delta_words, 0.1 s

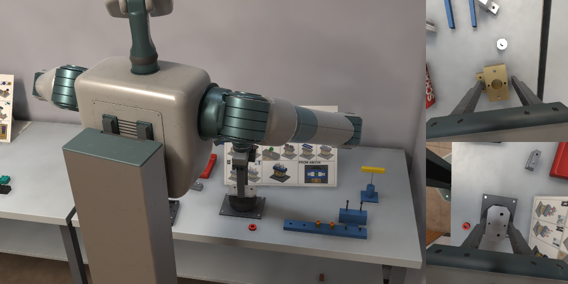R 56 1085 1464, 0 100 0, 22 0 98, 57. L -350 1136 1782, -1 100 0, -99 -1 14, 80. Base. Camera 2019, -2 52 85, 100 4 0

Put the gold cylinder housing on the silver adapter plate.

R left 1 down 2 tipaway 0 close 9 L left 1 down 1 B500500500
